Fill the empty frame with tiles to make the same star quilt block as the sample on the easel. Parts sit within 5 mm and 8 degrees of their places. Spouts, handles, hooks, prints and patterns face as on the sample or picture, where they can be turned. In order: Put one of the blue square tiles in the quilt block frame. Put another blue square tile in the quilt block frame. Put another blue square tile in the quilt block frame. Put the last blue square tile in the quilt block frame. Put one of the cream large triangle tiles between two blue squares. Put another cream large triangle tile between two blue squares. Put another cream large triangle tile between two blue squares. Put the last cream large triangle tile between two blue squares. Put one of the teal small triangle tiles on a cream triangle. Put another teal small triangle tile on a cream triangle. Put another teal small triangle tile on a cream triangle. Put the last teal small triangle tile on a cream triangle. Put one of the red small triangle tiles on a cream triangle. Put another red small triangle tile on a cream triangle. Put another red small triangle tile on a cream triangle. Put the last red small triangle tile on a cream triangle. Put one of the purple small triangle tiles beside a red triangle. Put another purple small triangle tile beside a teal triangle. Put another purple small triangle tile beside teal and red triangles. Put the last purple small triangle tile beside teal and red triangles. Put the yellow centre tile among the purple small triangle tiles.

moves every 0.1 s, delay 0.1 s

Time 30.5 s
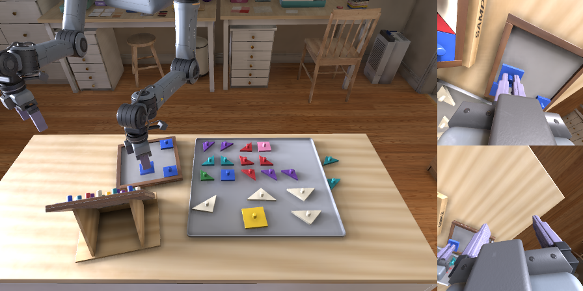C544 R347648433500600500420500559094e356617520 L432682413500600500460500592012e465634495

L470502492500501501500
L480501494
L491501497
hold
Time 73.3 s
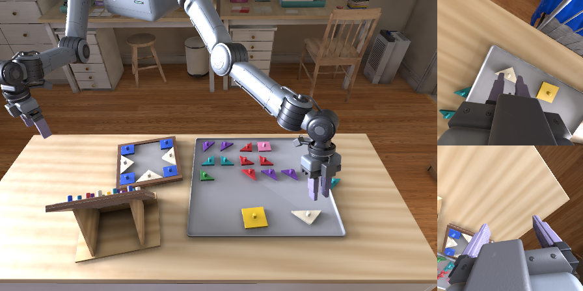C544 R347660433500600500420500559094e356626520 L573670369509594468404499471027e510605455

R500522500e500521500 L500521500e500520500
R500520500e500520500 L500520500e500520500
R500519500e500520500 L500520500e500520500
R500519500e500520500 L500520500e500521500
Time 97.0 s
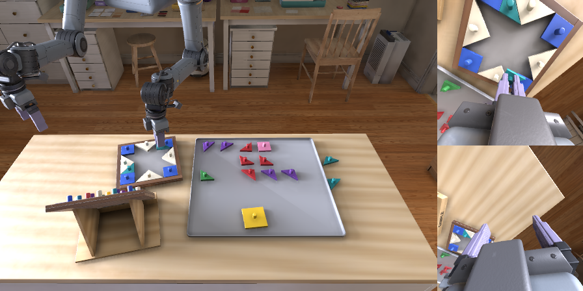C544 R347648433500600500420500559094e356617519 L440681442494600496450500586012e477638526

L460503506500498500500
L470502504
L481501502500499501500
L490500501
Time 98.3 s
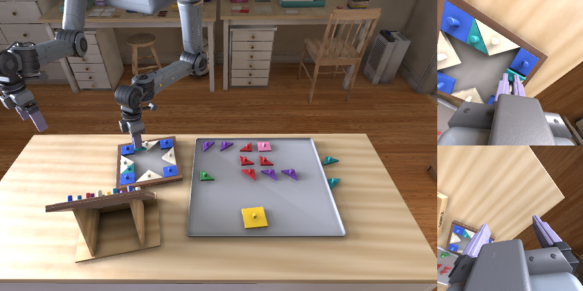C544 R347648433500600500420500559094e356617519 L422687445494600496447500585012e475638522

L498506502
L498503502
L498502502500500500510
L499501502500500500508
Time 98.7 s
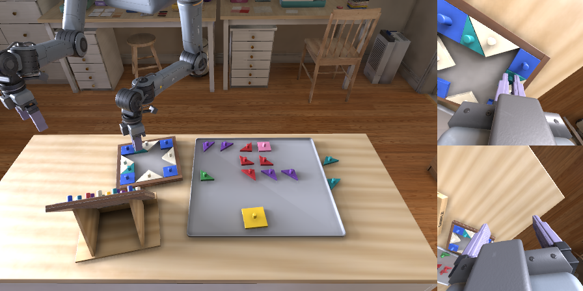C544 R347648433500600500420500559094e356617519 L421690446494600496447500585012e475638523

hold
hold
hold
hold
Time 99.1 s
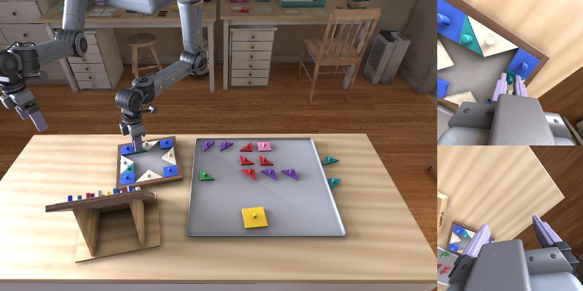C544 R347648433500600500420500559094e356617519 L421690446494600496447500585020e475638523

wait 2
L500496500
L500492500
L503489499
L507488498500499500507
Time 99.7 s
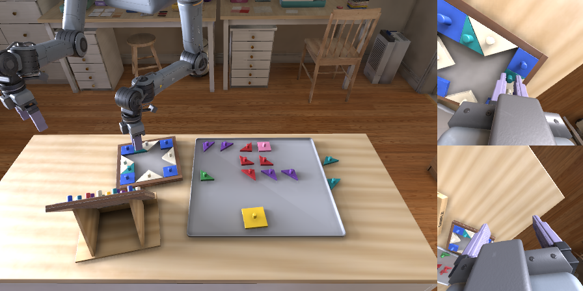C544 R347648433500600500420500559094e356617519 L422687446494600496447500585020e476638523

L516488496500496500500
L525489494500492500500e509500503
L536492492499489501500e509499508
L545496490499487501500e505499514
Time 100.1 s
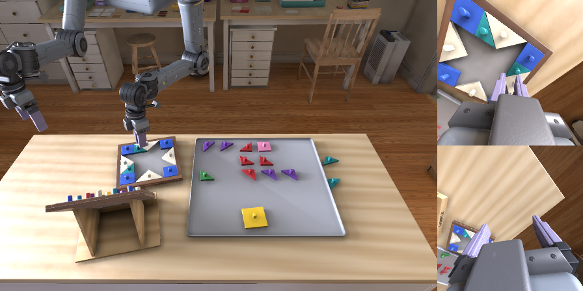C544 R347648433500600500420500559094e356617519 L430683444494600495440500580027e479638525

L549498490499485501500
L551499489498484501500
L552499488498483501500
L552499489498483501500
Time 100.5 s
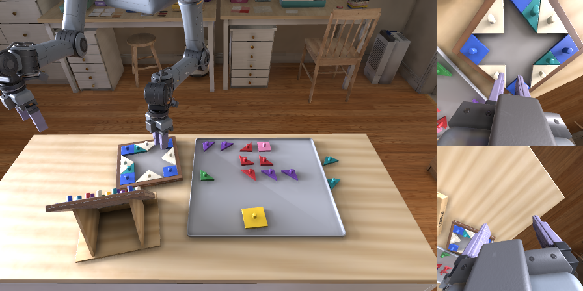C544 R347648433500600500420500559094e356617519 L452682439493599491423500563027e476638531

L551499488498484501500
L551499488498484500500
L552498488498483500500
L552498488498483500500
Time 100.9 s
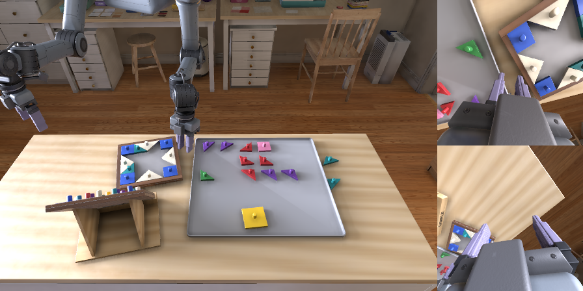C544 R347648433500600500420500559094e356617519 L478681433494599486408500539027e471638529

L551498488498484500500
L552498488497484500500
L552498488497484500500
L552498488498483500500
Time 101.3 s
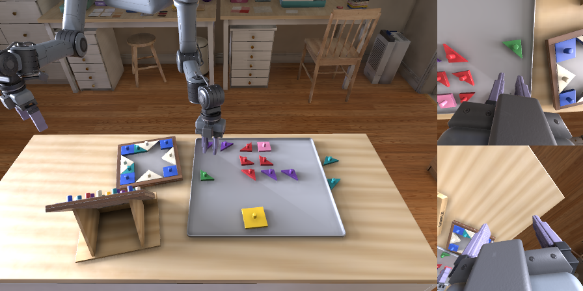C544 R347648433500600500420500559094e356617519 L498680428496598482402500518027e469638520

L552497488498483499500
L552497488498484499500
L552497489498484499500
L552497488497483499500
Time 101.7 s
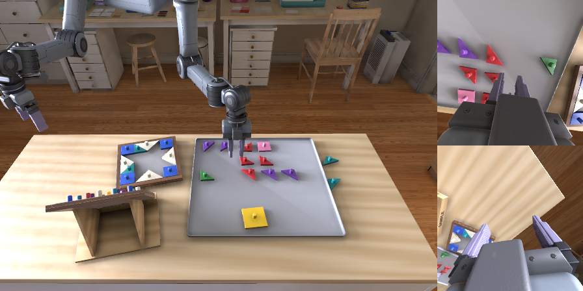C544 R347648433500600500420500559094e356617519 L522679423501598479400500492027e474638508

L552497488497483499500
L551497489498484499500
L552496489498484499500
L552497489498484499500
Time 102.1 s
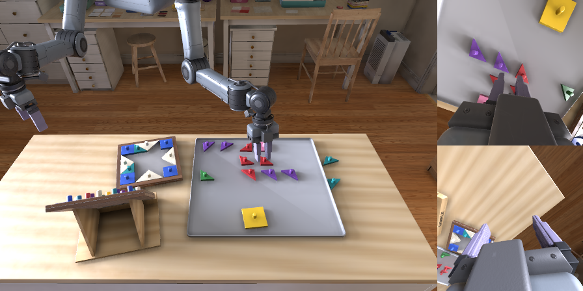C544 R347648433500600500420500559094e356617519 L545678418508597476406500467027e483635495

L551497488498484499500
L552497488498483498500e526483470
L552497489498483498500
L551497489498484498500
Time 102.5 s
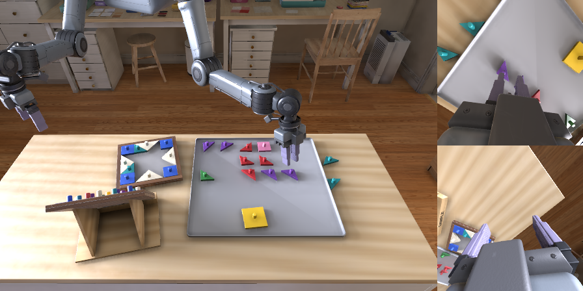C544 R347648433500600500420500559094e356617519 L571677412516596477419500441027e495627482

L552498489498484498500
L551498489499484498500
L546498490499485498500
L540498491499487498500
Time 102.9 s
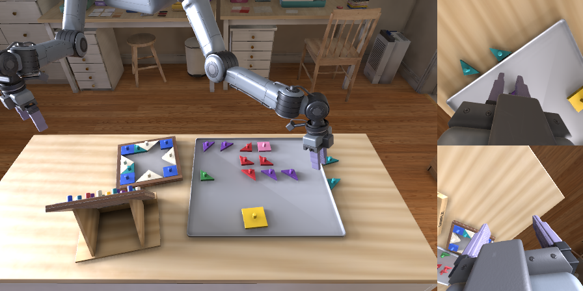C544 R347648433500600500420500559094e356617519 L593676407524595480436500424027e510614471

L528499494499490498500
L518499496499493498500
L509500498
L503499499500499500500
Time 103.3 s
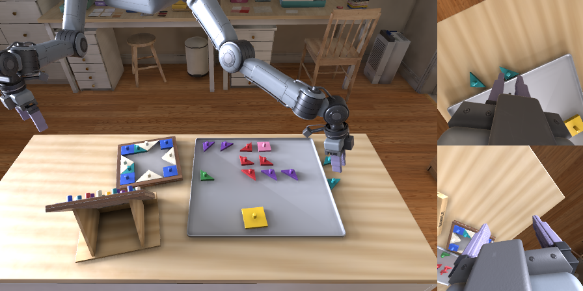C544 R347648433500600500420500559094e356617519 L602676405528594481444500417027e518605467

hold
hold
R500501500 L500501500
R500505500e500505500 L500506500e499505500
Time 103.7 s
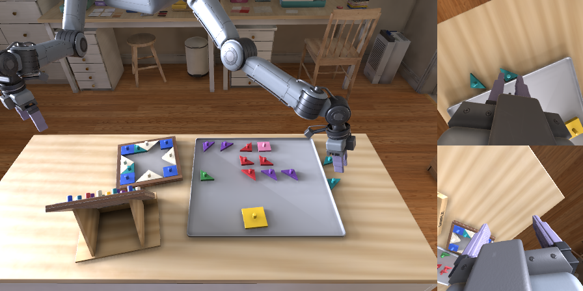C544 R347648433500600500420500559094e356617519 L602676405528594482445500417027e518604467

R500513500e500513500 L500513500e499514500
R500520501e500520500 L500520500e499520500
R500522501e500522500 L500522500e500522500
R500519500e500520500 L500519500e499521500
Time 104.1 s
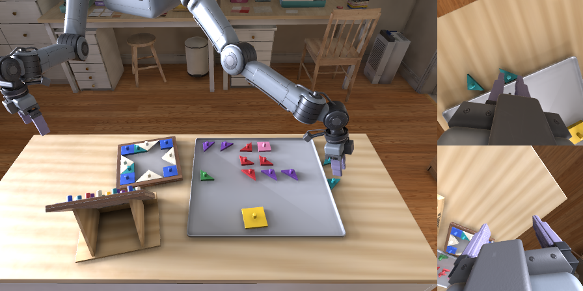C544 R347655433500600500420500559094e356625520 L602683405528594482445500417027e518612467

R500512499e500514499 L500512500e499515500
Le499506500
hold
hold
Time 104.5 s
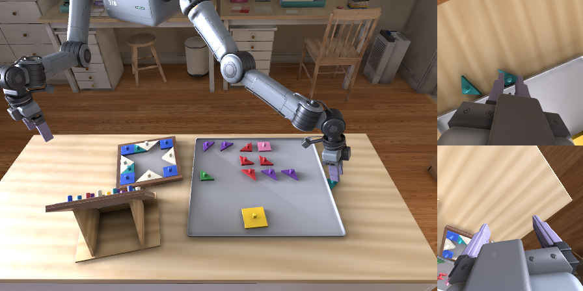C544 R347659433500600500420500559094e356628519 L602687405528594481445500417027e518616467

hold
hold
L500505500
L500510499
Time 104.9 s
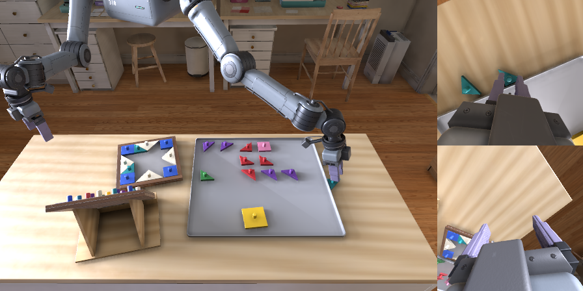C544 R347659433500600500420500559094e356628519 L602687405528594482445500417027e518615467

L500512500
L500511500500500500473
L500508500
hold
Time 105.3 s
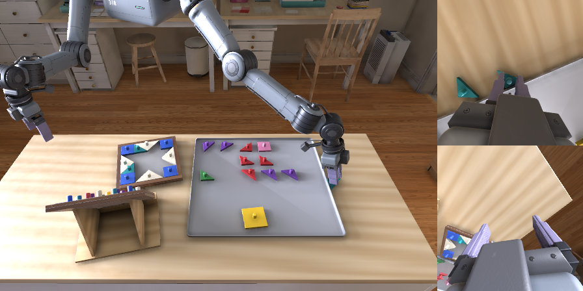C544 R347659433500600500420500559094e356628519 L602692405528594482444500417027e520614467

hold
hold
hold
hold
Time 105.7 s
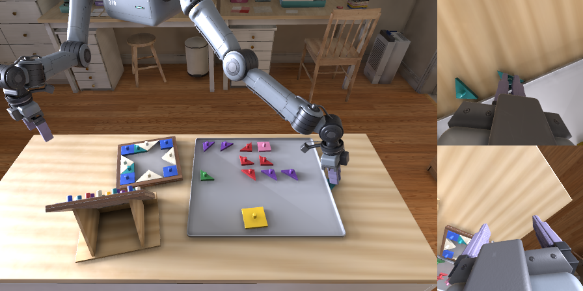C544 R347659433500600500420500559094e356628519 L602692405528594482444500417011e520614467

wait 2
R500498500 L500498500e500498500
R500491500e500491500 L500492500e500491500
R500483500e500483500 L500483500e499484500
R500479500e500479500 L500478500e499481500
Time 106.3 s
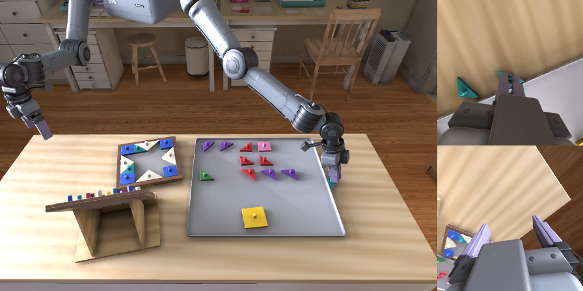C544 R347655433500600500420500559094e356624519 L602688405528594482444500417011e520610467

R500480500e500479500 L500479500e499480500
R500484500e500481501 L500484500e501480500
R500491500e500489501 L500491500e501487500
hold
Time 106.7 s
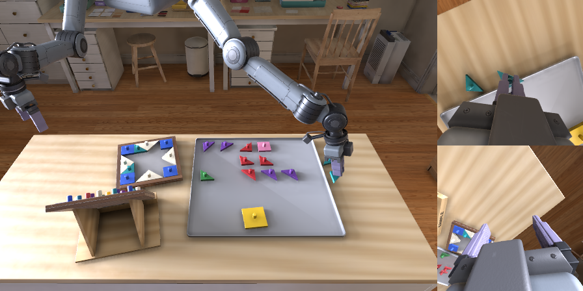C544 R347648433500600500420500559094e356617519 L602681405528594482445500417011e520602467

hold
hold
hold
L496499500
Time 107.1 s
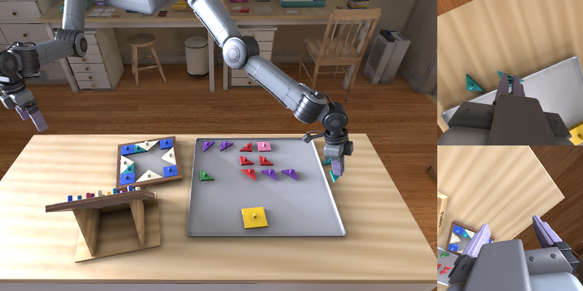C544 R347648433500600500420500559094e356617519 L602681405528594482444500417011e520603467

L490498501500502500500
L480498502500504500500
L471497502500505500500
L461497502500508500500
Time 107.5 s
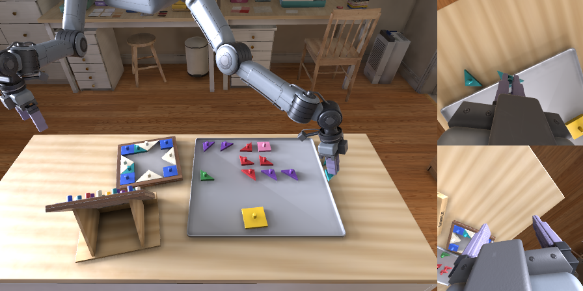C544 R347648433500600500420500559094e356617519 L594680405527594480440500420011e510612469

L454497503500510500500
L450498504500511500500
L449499504500513500500
L449500503500513500500
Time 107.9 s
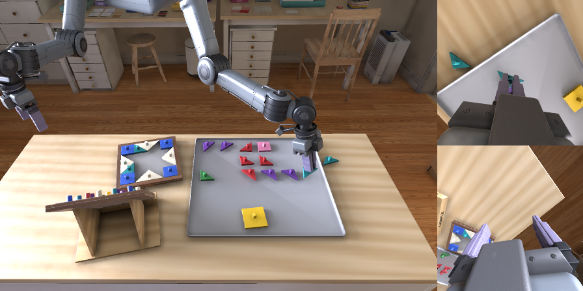C544 R347648433500600500420500559094e356617519 L572678407523594475427500431011e493626478

L449501503500513500500
L449501503501514500500
L449501503501514500500
L450501503500513500500
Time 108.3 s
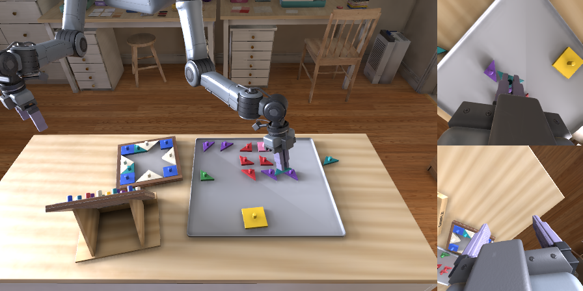C544 R347648433500600500420500559094e356617519 L547679409518594471413501450011e481633490

L449501503500513501500
L449501503500513501500
L449500503500513500500
L449500503500513500500
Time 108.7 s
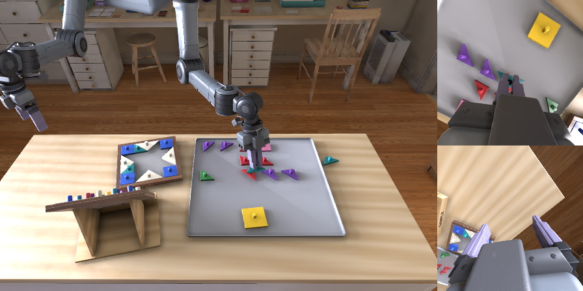C544 R347648433500600500420500559094e356617519 L526679410512594468406500466011e472636501

L450501503500513500500
L450500503500513500500
L449500504500513501500
L449501504500513501500
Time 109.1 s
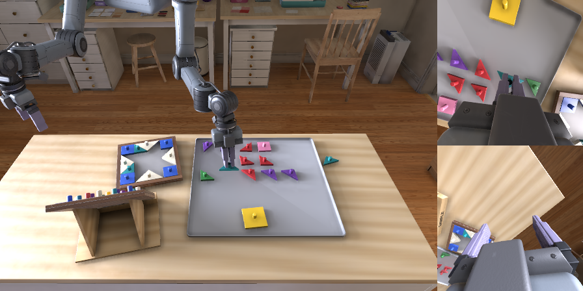C544 R347648433500600500420500559094e356617519 L504679412505594467401500485011e466638511

L449501503500513500500
L449500503500513500500e495500512
L450500503500513501500
L449501502500513501500
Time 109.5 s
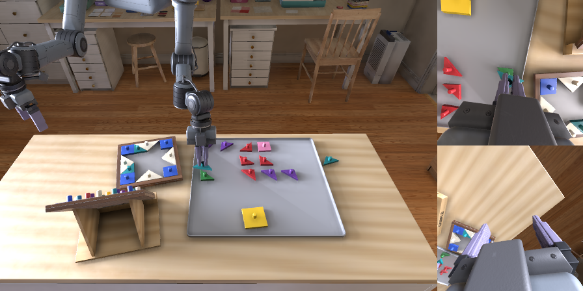C544 R347648433500600500420500559094e356617519 L478679414497594466400500508011e463638517

L449503504501513500500
L449503504500513500500
L451503503500513500500
L456503503500511500500
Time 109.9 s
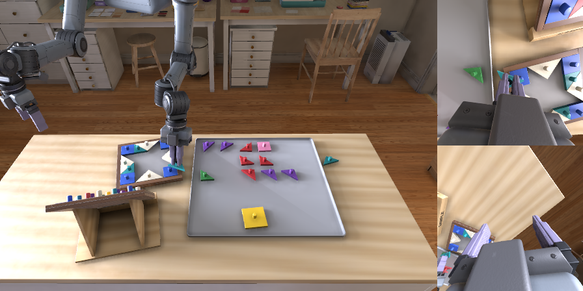C544 R347648433500600500420500559094e356617519 L456680416492594468404501527011e464638520

L463502502500509501500
L473502501500506501500
L481501501500504500500
L491500501
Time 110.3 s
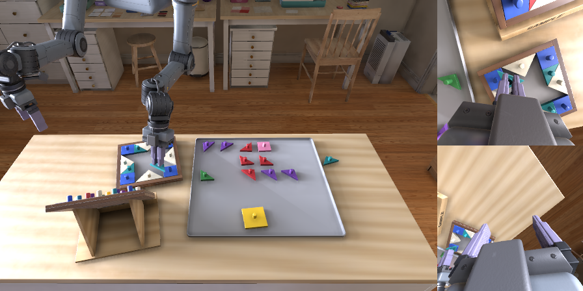C544 R347648433500600500420500559094e356617519 L445681416489594468406501535011e463638520

hold
hold
hold
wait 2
Le504500503
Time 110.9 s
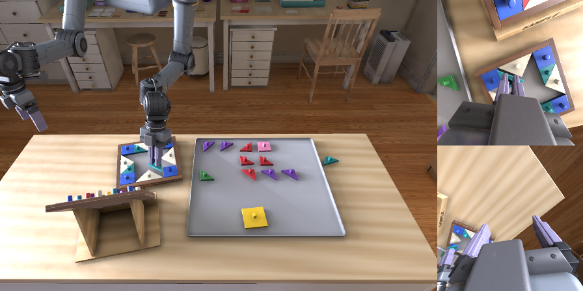C544 R347648433500600500420500559094e356617519 L445681416489594469407501536011e463638520

Le508501505
Le509501505
L500501500e508501504
Le507501503
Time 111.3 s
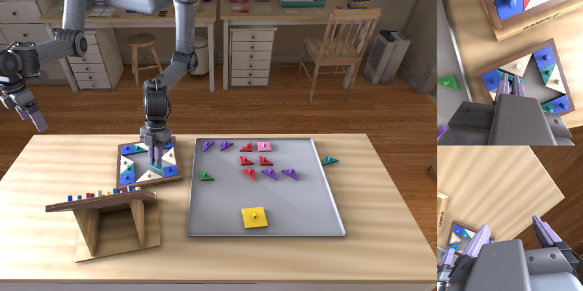C544 R347648433500600500420500559094e356617519 L445681416489594469406501535011e467638521

Le506501503
L500504500
L500510500500501501500e499500503
L499512501e498500503
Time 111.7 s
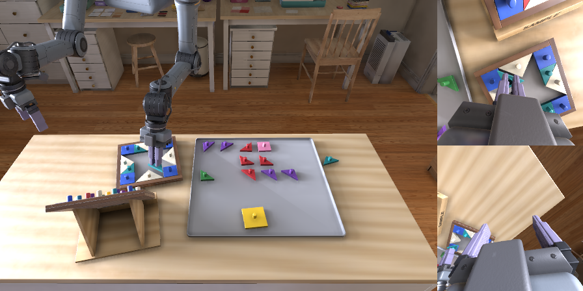C544 R347648433500600500420500559094e356617519 L445683416489594469407501536011e469638522

L500513501e498500502
L500510499e497500500
L502507498e498500499
L503504497e499500498
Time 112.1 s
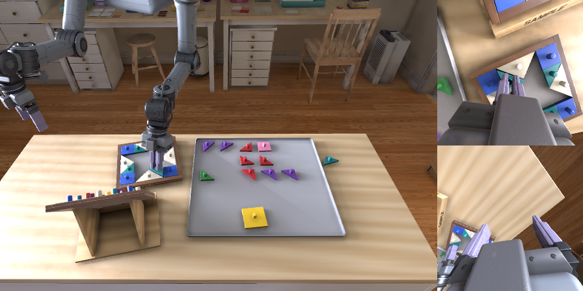C544 R347648433500600500420500559094e356617519 L445688416488594469407500536011e468638523

L502502498500500500510e499500498
L501501499500500500508e499500499
hold
hold
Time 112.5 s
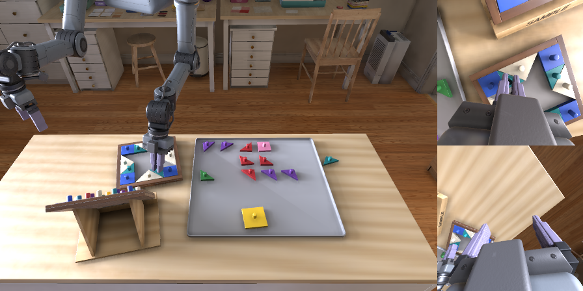C544 R347648433500600500420500559094e356617519 L445689416488594469407500536011e468638522

hold
hold
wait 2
L500498500
L501495500
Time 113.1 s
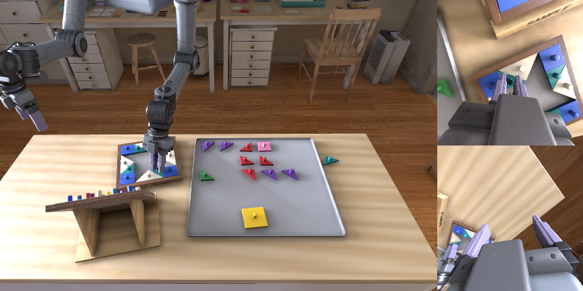C544 R347648433500600500420500559094e356617519 L446688415488594469407500536019e468638522

L503492500500499500500
L507491501500499500508
L515492502500499500500
L525493503501498500500
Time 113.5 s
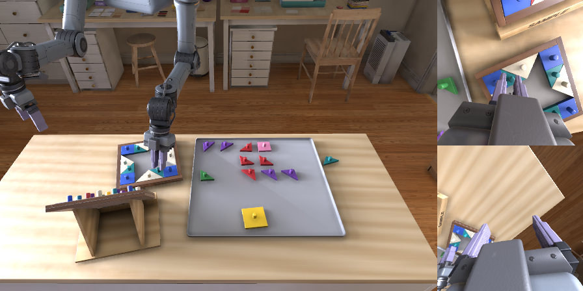C544 R347648433500600500420500559094e356617519 L451684416488594469406500535027e467638523

L536495504501496499500
L545497504501494499500
L551499505501493500500
L552499506501492500500
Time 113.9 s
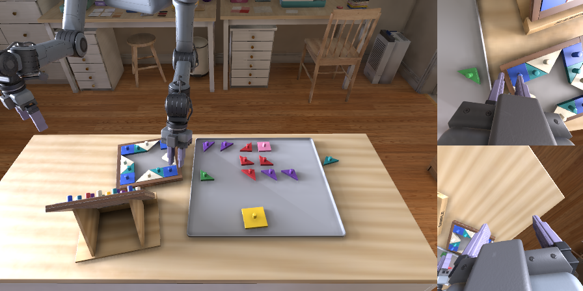C544 R347648433500600500420500559094e356617519 L468683418491595469404500527027e463638524

L552499506502491499500
L553500505502491499500
L553500505501491499500
L552500506502490499500
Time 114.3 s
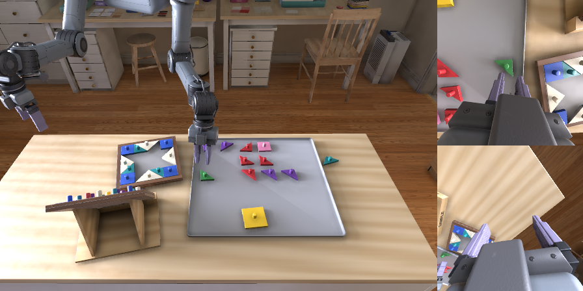C544 R347648433500600500420500559094e356617519 L492683420496595470401500514027e460637520

L553500506502490499500
L554500505502490500500
L553500506502490500500
L552499505501490499500
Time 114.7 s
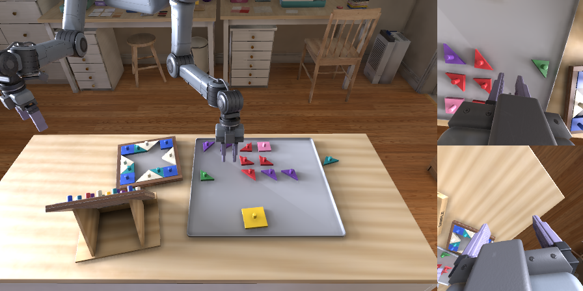C544 R347648433500600500420500559094e356617519 L515683422500596473400499499027e464637511

L553499506502490499500
L553500506502490500500
L553500505502490500500
L552500506502490500500
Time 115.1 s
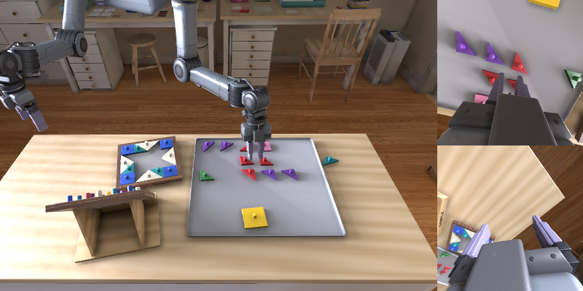C544 R347648433500600500420500559094e356617519 L542683425504597477402500481027e474637503

L553499506501490500500
L552499505501490500500
L552500505502490500500
L553501506502490500500
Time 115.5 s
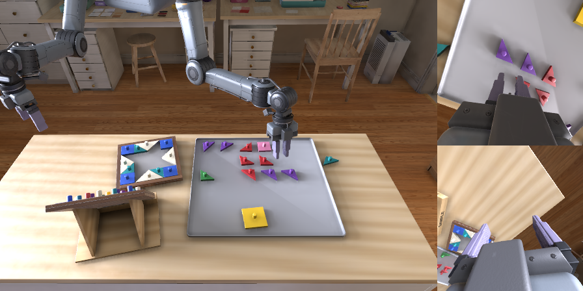C544 R347648433500600500420500559094e356617519 L566683427507598480406500466027e488634495

L553502507502491500500
L552503506501491500500
L552504506501491500500
L551506506501492500500
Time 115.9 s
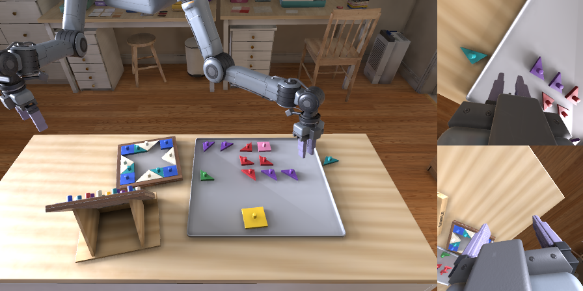C544 R347648433500600500420500559094e356617519 L586685430508598482411499455027e506627489

L547506505501494500500
L540505504501495500500
L529504503501496500500
L518503502
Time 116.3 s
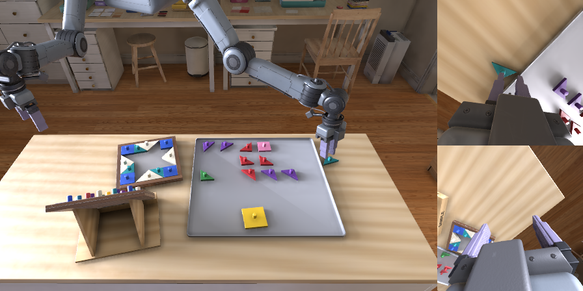C544 R347648433500600500420500559094e356617519 L605687431509598485415500448027e523615485

L508502501500499500500
hold
L500500500
hold
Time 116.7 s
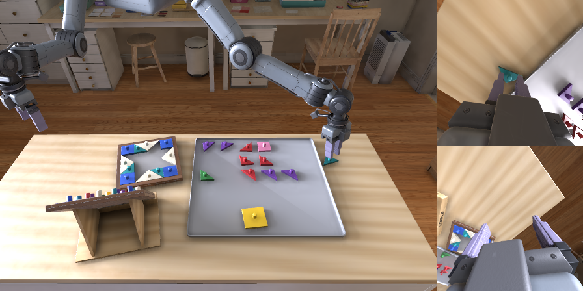C544 R347648433500600500420500559094e356617519 L606688432509598485415500447027e525612485

L500500500
L500504500
L500509500
L500511500
L500510500500500499473
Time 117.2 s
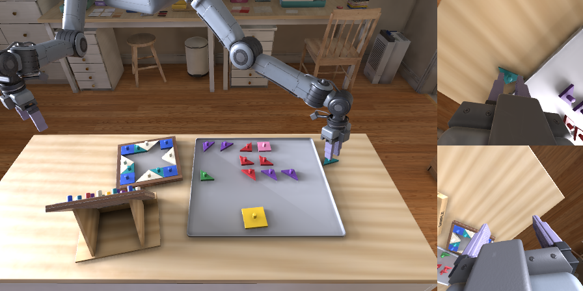C544 R347648433500600500420500559094e356617519 L606691432509598485415500447027e526611484

L500507500
hold
hold
L500500500
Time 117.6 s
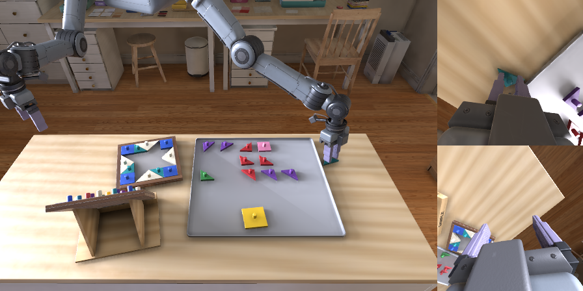C544 R347648433500600500420500559094e356617519 L606692432510598485415500447015e527611484

hold
hold
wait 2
L499494500
L498488500
